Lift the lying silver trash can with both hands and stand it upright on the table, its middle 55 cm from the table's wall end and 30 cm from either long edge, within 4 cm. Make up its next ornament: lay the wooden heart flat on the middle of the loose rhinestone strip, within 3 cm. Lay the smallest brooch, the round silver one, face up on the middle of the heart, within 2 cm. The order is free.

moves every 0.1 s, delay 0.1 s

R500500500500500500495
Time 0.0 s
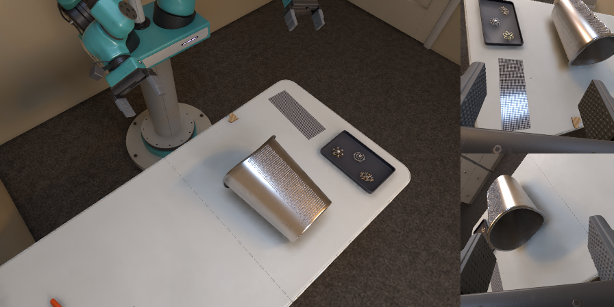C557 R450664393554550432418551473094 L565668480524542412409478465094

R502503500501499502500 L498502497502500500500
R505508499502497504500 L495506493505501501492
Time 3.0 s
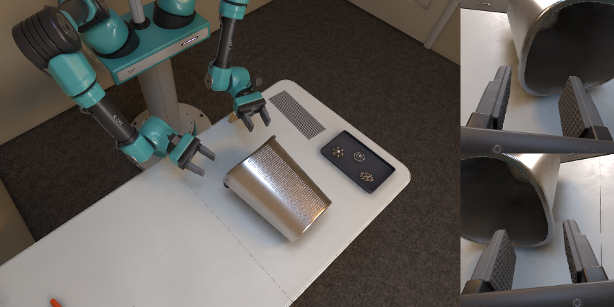C557 R491715377586513450449507414050 L530716414541513410409496459050

R511510490496498501500 L508509489
R506505495498499500500 L504505495
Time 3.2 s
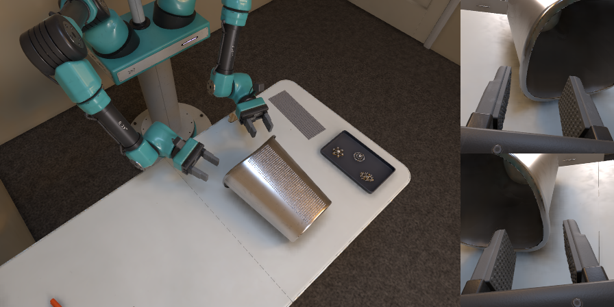C557 R493717375586512450450504414050 L531717412540512409409496459050

hold
hold
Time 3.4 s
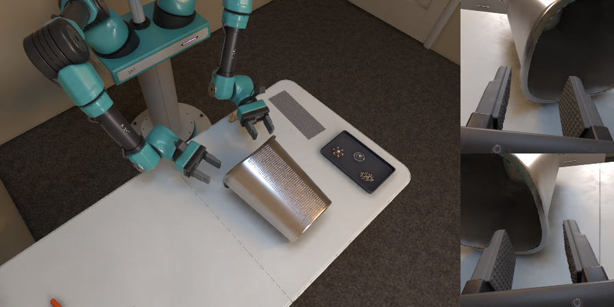C557 R494718374586511451450503414050 L532718411540512409409496459050

R509500494500499500500 L507501493
R518501488 L513502485500499500500
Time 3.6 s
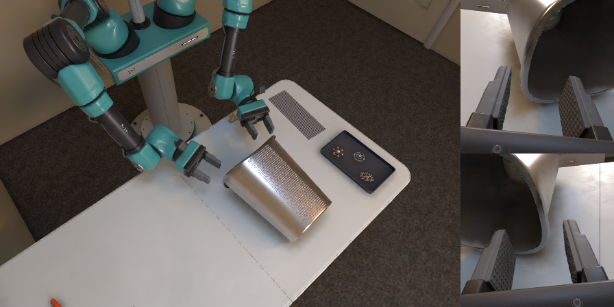C557 R494718374586511451450503413050 L532718410540512409409496459050

R523502487 L513503480
R523502487 L510503479
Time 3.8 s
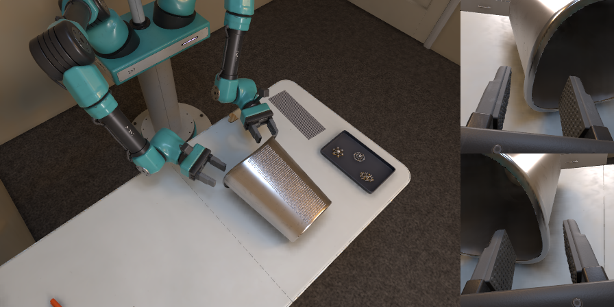C557 R500718370587511451451503413050 L536719405541512410409496458050

R522503492 L507502481
R517502496 L503501484
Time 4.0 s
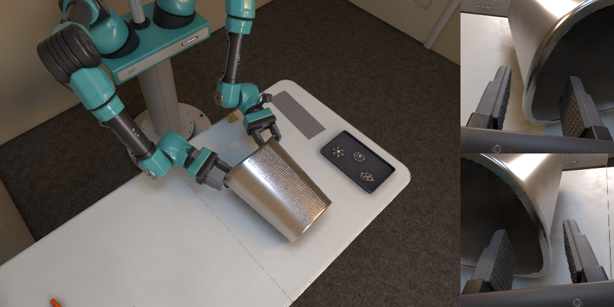C557 R504719369587511451451503413050 L538719402541512410409496458050

R509501498 L500500491
hold
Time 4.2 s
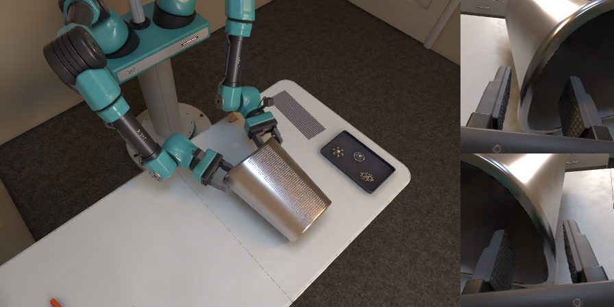C557 R507719368587511451451503413050 L538720398541512410409496458050

L500500500
R500500500500500500478 L500500500500500500478
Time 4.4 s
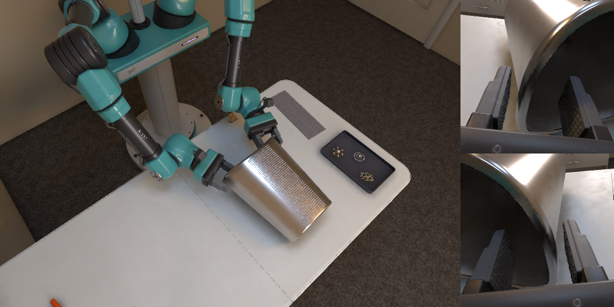C557 R508719368587511451451503413050 L538720398541512410409496458050

hold
L501500500
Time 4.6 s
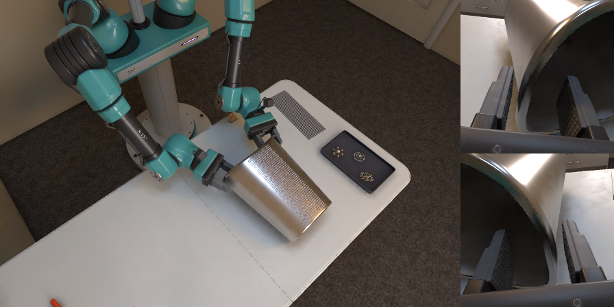C557 R508719368587511451451503413044 L538720398541512410409496458041

hold
hold
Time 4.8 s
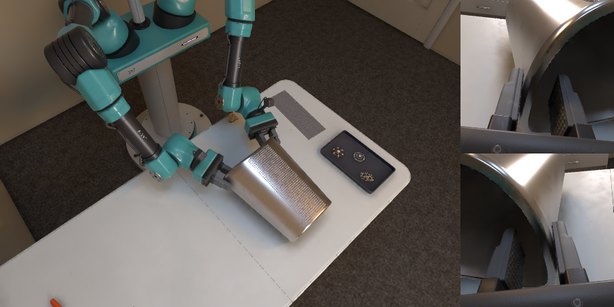C557 R507719368587511451451503413029 L539720399541512410409496458029

R502500501
hold
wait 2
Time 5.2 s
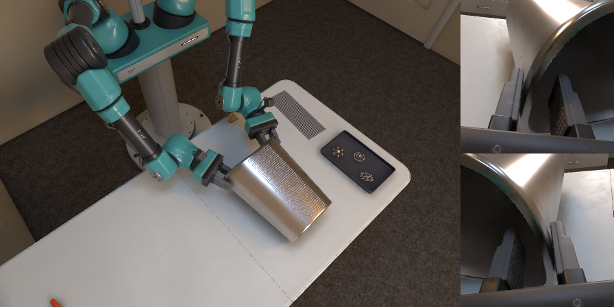C557 R507719367586512451450503413029 L539720399541512410409496458029

R505489498 L502490494
R510478493 L506478490
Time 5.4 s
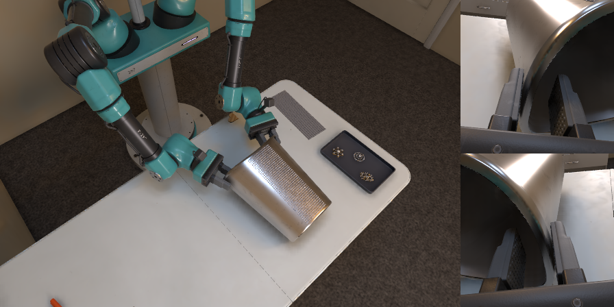C557 R507719367586512451450503413029 L539719398541512410409496458029

R515469489 L510469486
R517467486 L513466482
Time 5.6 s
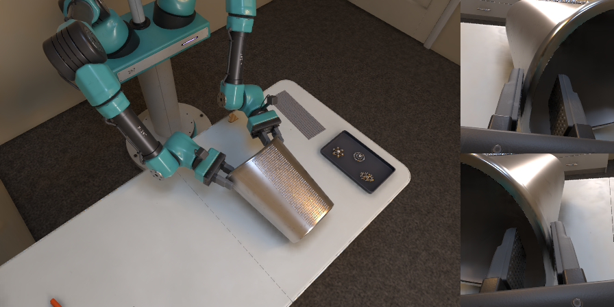C557 R511711364586511451450504413029 L542712395542512410409496458029

R519465483 L515464480
R522466481 L517465478
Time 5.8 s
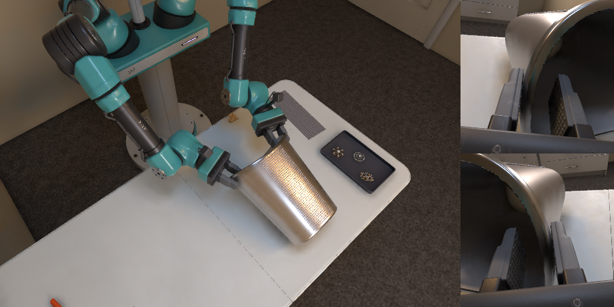C557 R514704360587511451450504413029 L545704391542512410409496458029

R524468479 L520467476
R524471478 L521470475
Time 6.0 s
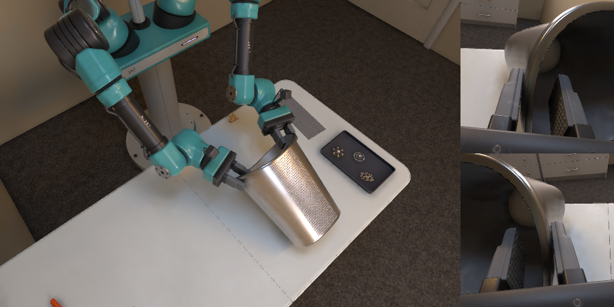C557 R518698357587511451451504413029 L549699388542512410409496458029

R526472475 L522472472
R524473474501499501497 L520473472501500500497
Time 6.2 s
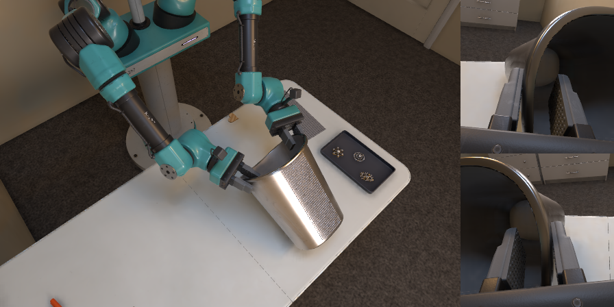C557 R523692351587511451451504413029 L554692382542512410409496458029

R513473479503498503500 L508472477503499502500
R499473484504498505497 L492472482505499504497
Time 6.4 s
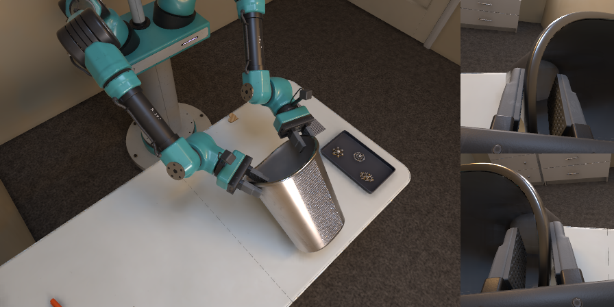C557 R527687346587513452452505413027 L558687377542513410410495457026

R491474487505498506500 L484475486505499505500
R489480491505498506497 L481480489506499505497
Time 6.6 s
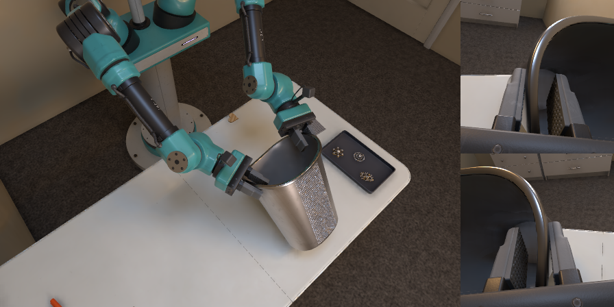C557 R525680341587520455453507412025 L556680373543519412411493455025

R488482493504499506500 L480483491506499505500
R488485495504498505497 L480486492505500505497
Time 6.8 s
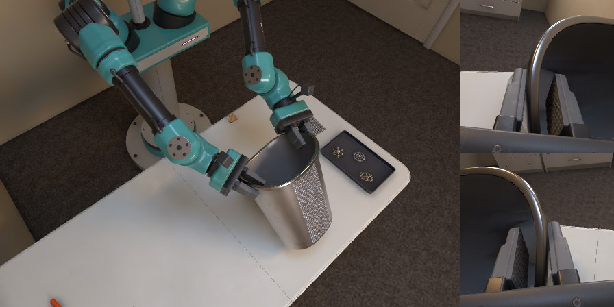C557 R521676339586525456453508412023 L552676372544524414412491453023

R489487495504498505500 L481487493505500504500
R489489495504498505500 L481488493505500504500
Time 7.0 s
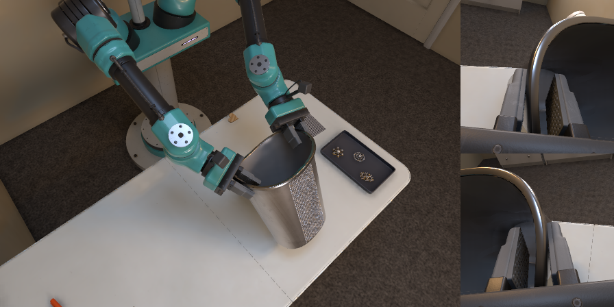C557 R519674338586528458454509412022 L550674371544528415413490452023

R489489495504498505500 L481489493505501504500
R487489494504497505500 L480489493505501504500
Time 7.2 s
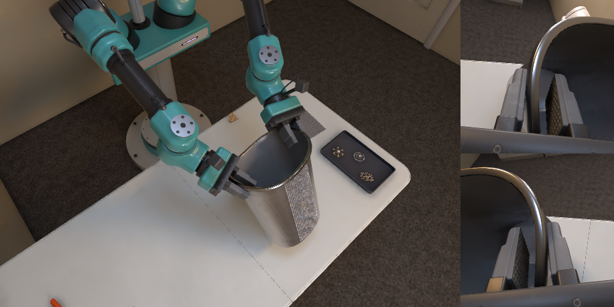C557 R516672337586532460454511412022 L546672370544532416414488450023

R485489493504497506500 L478489493505500505500
R481489491505497507500 L474489492506500506500
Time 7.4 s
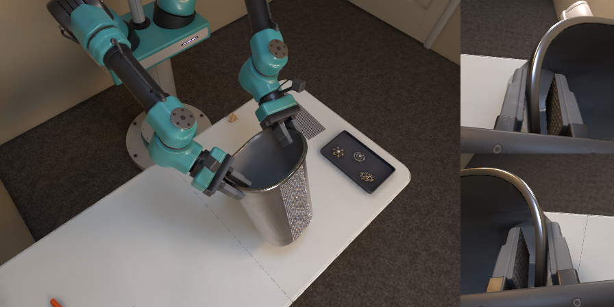C557 R511669335584538463455513412022 L541669368544538419416486448023

R479488490505496508500 L472489491507500507500
R473490487507496510500 L465490490508500509500
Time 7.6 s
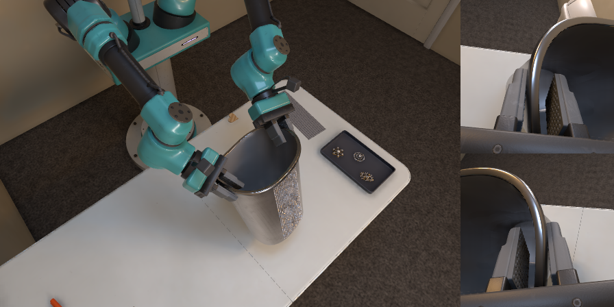C557 R508667333583543465456514411022 L537667367544542421417485446023

R465492484509495512500 L457492488510499512500
R459496481510495513500 L451497485511498513500
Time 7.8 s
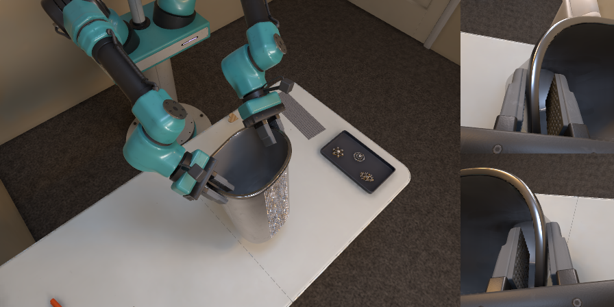C557 R501665330581551471457516411021 L530665365542551424420482444023

R457503480511495514500 L449503484511498513500
R459512481509494513497 L452512485510498512500
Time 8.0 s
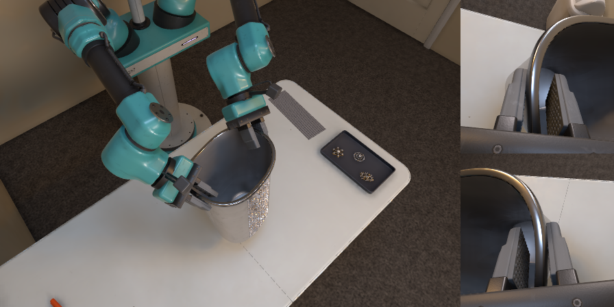C557 R490664324574564480458520411021 L516665361537563432425478438023

R463521482507495511500 L456520486508498510500
R472523487505496507500 L467523489505499507500
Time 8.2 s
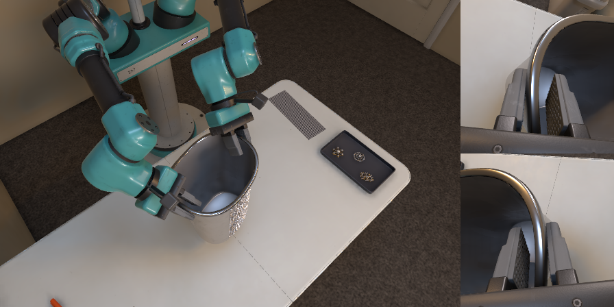C557 R483667321570570485459521411021 L509668358535569436428476435023

R484520493502497503500 L481519494
R493514497 L491512497
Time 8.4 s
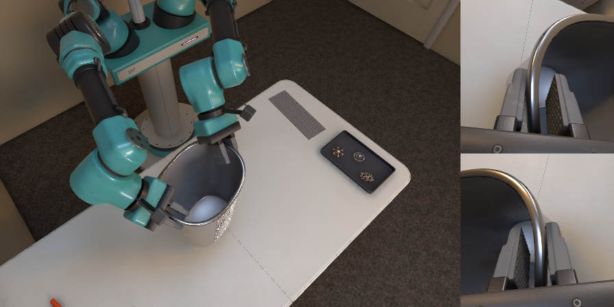C557 R477673318567573488460522411020 L502674356533572439430475433023

R498506500500498501500 L496505499500502500500
hold
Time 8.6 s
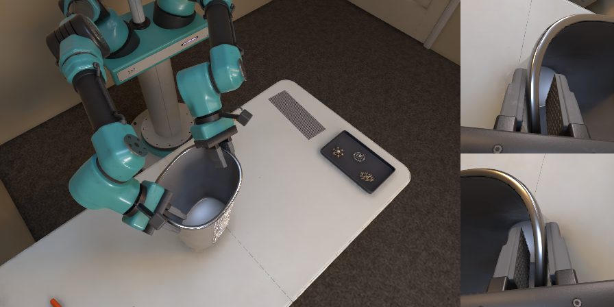C557 R477675318567573488460522411020 L501675356533572439431475433023

R500500501
hold
R501504497 L501503496
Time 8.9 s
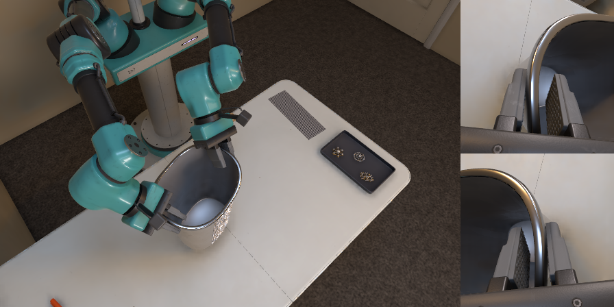C557 R477675318567573488460522411020 L501675356533572439431475432023

R503509492 L502509491500502501500
R503515492501499500500 L502514491
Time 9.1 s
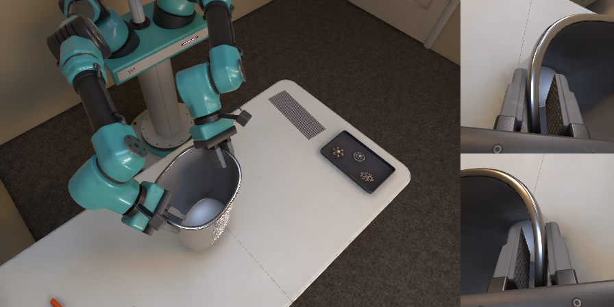C557 R477675318567573488460522411020 L502675355533572439431475433023

R501515496 L501514495
R500513498 L500512497
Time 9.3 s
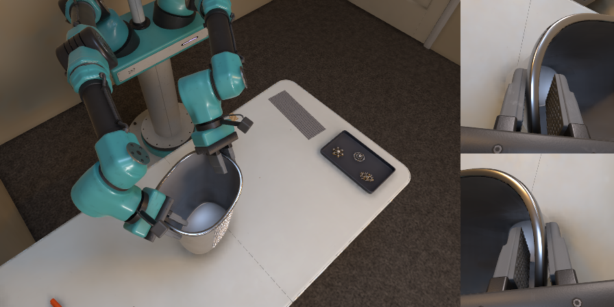C557 R478678316567574489460523411020 L502679353532573440431475432023

R500511500500499500530 L500511499500502500527
R500507501 L500507500
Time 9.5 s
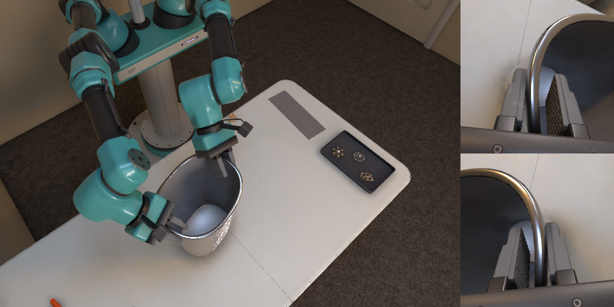C557 R477681315567573489460523411020 L502682353532573440431475432023

hold
L500501500
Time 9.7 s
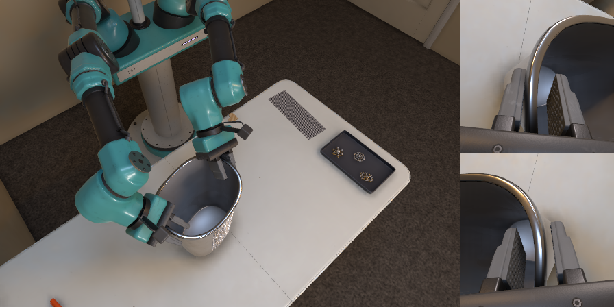C557 R478683315567573489461523411038 L502683353532573439430475433034

hold
hold
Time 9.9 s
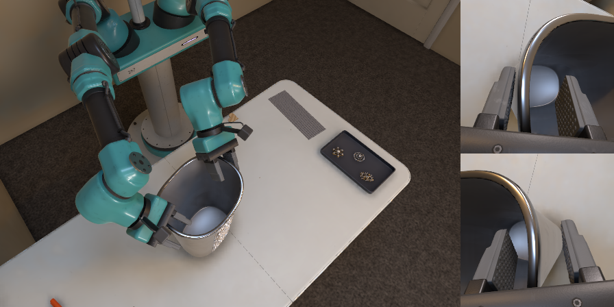C557 R478683315567573489461523411050 L502683353532573439430475433048

hold
hold
R495491501 L497490506
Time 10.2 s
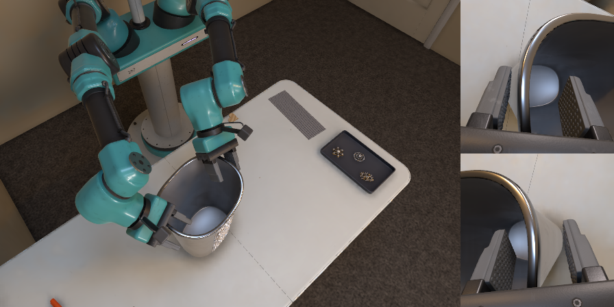C557 R477683315567573489461523411050 L502683353531573439430475434050

R488480502 L494479512
R482470503 L491469517
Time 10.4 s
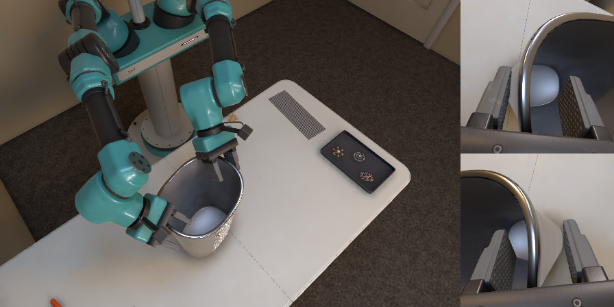C557 R476680316567573489461523411050 L501680354531573439430474434050

R479469504 L491469521501500500508
R475470511 L493472531502501500500
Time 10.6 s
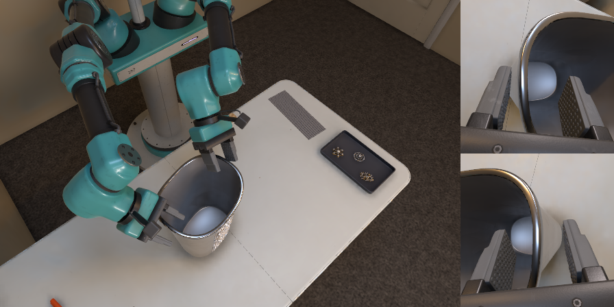C557 R473676316567573489461523411050 L500676357531573439430475434050

R472477519 L497485539503501501500
R472486527 L502501541504501501500
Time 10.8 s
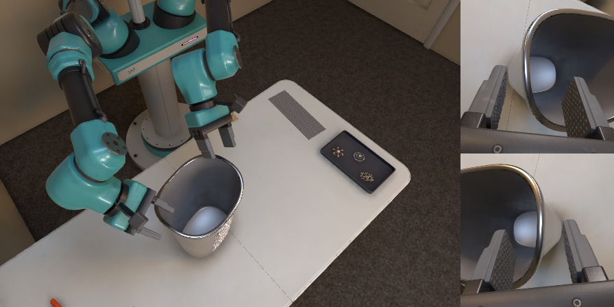C557 R466668319567573489461523411050 L498668366531573440429476434058

R473496532 L505514541506501501500
R473500534 L506523541507501501500
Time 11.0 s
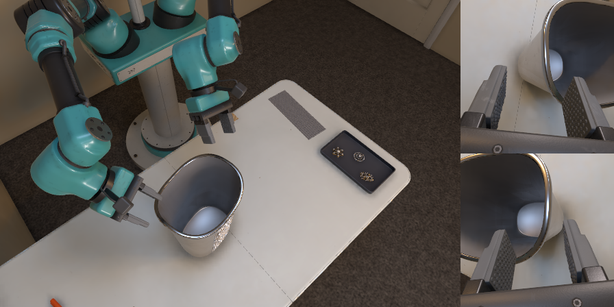C557 R461666324567573489461523411050 L498669373530575441429477434058

R473500536 L506529542507502501500
R477500530 L506533542508502502500
